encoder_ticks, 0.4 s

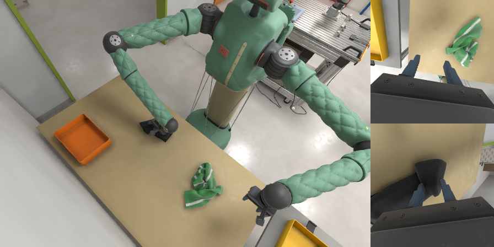R joints 90 23 -125 111 72 -99 85, 628 -143 844, 8 -67 -74, 10 -74 67, 40. L joints 80 78 -80 109 -92 90 -149, 676 543 1071, 0 0 -100, 0 -100 0, 60. Torso joints 749. Base. Camera 1015 335 1924, -44 -27 -86, -66 74 10
3072,2309,627,3307,2872,916,3021,40,2963,2936,1133,3288,1002,3077,352,60,749,0,0,2048

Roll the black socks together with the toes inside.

3070,2322,689,3330,2894,970,3018,40,2964,2936,1134,3288,1003,3079,352,60,748,0,0,2048
